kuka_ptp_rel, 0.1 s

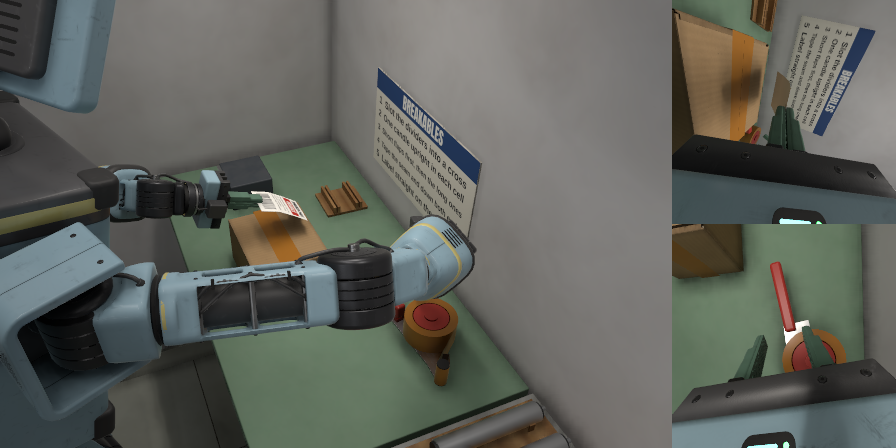R joints 105 38 -123 58 -39 54 -79, 602 -301 909, 10 46 -88, 97 -22 -1, 50. L joints 54 30 -68 122 -11 -66 -26, 501 32 1005, 89 -34 -31, 29 -11 95, 0. Torso joints 491. Base. Camera -127 -828 1794, 55 55 -63, 71 -71 1

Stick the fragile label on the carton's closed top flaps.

L: PTP_REL {A1 0.08, A2 -0.78, A3 -0.13, A4 -0.24, A5 -0.18, A6 -0.49, A7 -0.16}
